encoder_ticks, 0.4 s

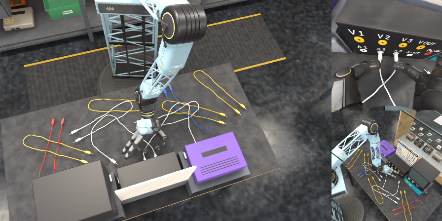R joints -30 70 -16 119 2 -54 98, 725 143 65, 74 11 -67, 28 -95 16, 26, tips 0 -26 158, 30 126 156, 0 23 160, -30 126 156. Torso joints 765. Base. Camera 1095 138 1374, -41 5 -91, 0 100 6
1712,2842,1869,3402,2068,1429,3162,26,0,-26,158,30,126,156,0,23,160,-30,126,156,765,0,0,2048

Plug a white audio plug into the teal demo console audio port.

1852,2870,1803,3401,1805,1305,3178,29,0,-27,157,30,125,156,0,25,160,-30,125,157,763,0,0,2048
